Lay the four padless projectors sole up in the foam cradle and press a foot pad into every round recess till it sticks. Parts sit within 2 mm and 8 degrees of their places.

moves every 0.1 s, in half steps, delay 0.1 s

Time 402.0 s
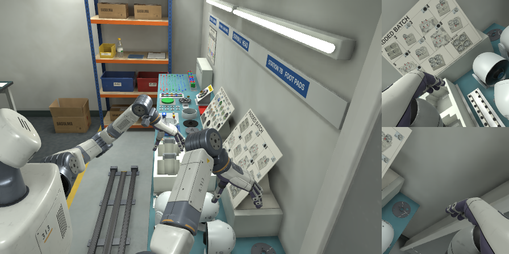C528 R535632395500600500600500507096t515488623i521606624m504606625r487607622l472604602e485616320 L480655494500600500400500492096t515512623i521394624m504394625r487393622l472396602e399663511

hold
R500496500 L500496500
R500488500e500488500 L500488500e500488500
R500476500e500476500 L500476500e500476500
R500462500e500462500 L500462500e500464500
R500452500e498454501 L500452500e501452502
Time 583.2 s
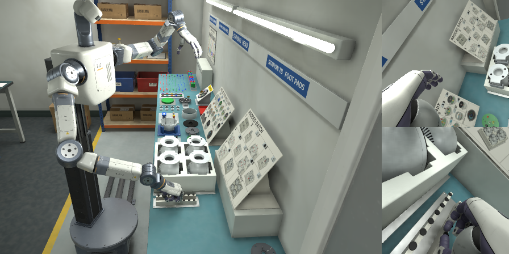C528 R487724487506600501596494526000t517536606i518558608m507544575r490540566l478539559e386648468 L497587640500600500419500559096t515521618i521386619m504385621r487385617l472387596e441591706

Rt500499499m500500498r500500498l501500499
Rm500500497l501501498
Rt500501500i500498499m500500497r500500498
hold
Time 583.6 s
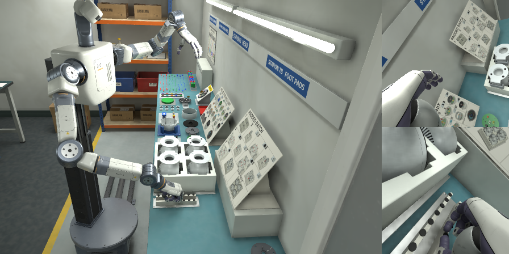C528 R487724487506600501596494526000t517535605i518557608m507544572r490540564l479539558e386648468 L497587640500600500419500559096t515521618i521386619m504385621r487385617l472387596e441591706

Rr500501498l500500499
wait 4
R499500498
hold
R499498498
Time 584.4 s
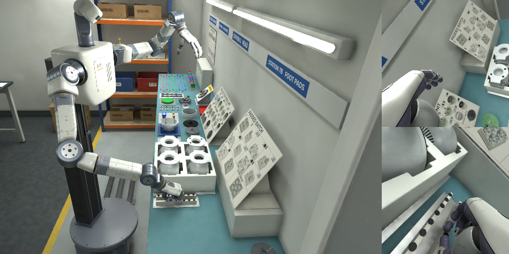C528 R487724487506600501596494526000t517535606i518557608m507544571r490541562l479540557e386648468 L497587640500600500419500559096t515521618i521386619m504385621r487385617l472387596e441591706

R500498500
hold
R501496502
R501494502
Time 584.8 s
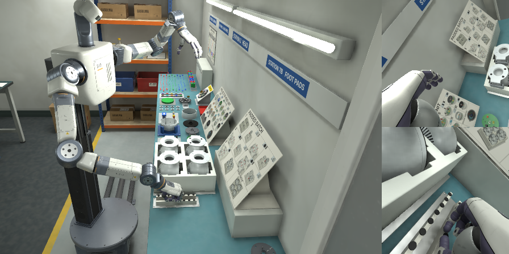C528 R487724487506600501596494526000t517535606i519556608m507544571r490541562l479540557e386648468 L497587640500600500419500559096t515521618i521386619m504385621r487385617l472387596e441591706

R500492500
R500488500
R500470500
R500448500
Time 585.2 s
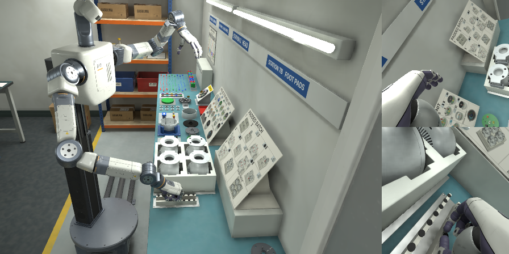C528 R487722487506600501596494526000t517535606i519556608m507544571r490541562l479540557e385648468 L497587640500600500419500559096t515521618i521386619m504385621r487385617l472387596e441591706

R500418500
R500396500
R502382499
R504382505
